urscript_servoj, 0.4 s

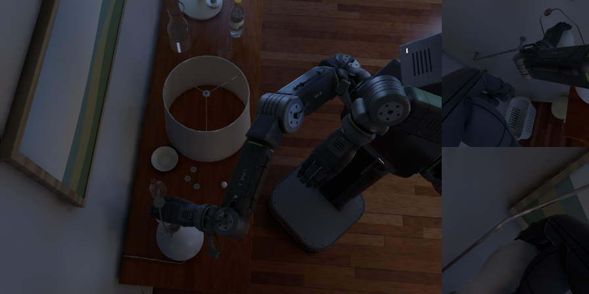R joints 119 2 -141 50 79 -81 87, 713 -216 527, 15 -46 -87, 61 -66 45, 68, tips 13 -1 104, 18 80 105, 3 80 105, -11 80 103, -23 78 91. L joints 169 1 -123 72 -39 81 -127, 409 -44 761, 0 0 -100, -100 0 0, 81, tips 13 10 103, 18 -89 104, 3 -89 105, -11 -90 102, -24 -88 86. Torso joints 945. Camera 743 23 1554, -24 -27 -93, -76 65 1
servoj([2.0793, 0.0295, -2.4571, 0.8687, 1.3792, -1.4177, 1.5217]) # right
rq_move(40) # right
set_thumb([0.013, -0.001, 0.104]) # right
set_index([0.018, 0.080, 0.105]) # right
set_middle([0.003, 0.080, 0.105]) # right
set_ring([-0.011, 0.080, 0.103]) # right
set_little([-0.023, 0.078, 0.091]) # right
servoj([2.9562, 0.0169, -2.1447, 1.2487, -0.6887, 1.4116, -2.2130]) # left
rq_move(0) # left
set_thumb([0.013, 0.010, 0.103]) # left
set_index([0.018, -0.089, 0.104]) # left
set_middle([0.003, -0.089, 0.105]) # left
set_ring([-0.011, -0.090, 0.102]) # left
set_little([-0.024, -0.088, 0.086]) # left
set_torso([0.945])

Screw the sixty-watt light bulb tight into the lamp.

servoj([2.0846, 0.0338, -2.4570, 0.8809, 1.3781, -1.4188, 1.5268]) # right
rq_move(38) # right
set_thumb([0.012, -0.001, 0.104]) # right
set_middle([0.004, 0.080, 0.105]) # right
set_little([-0.023, 0.080, 0.090]) # right
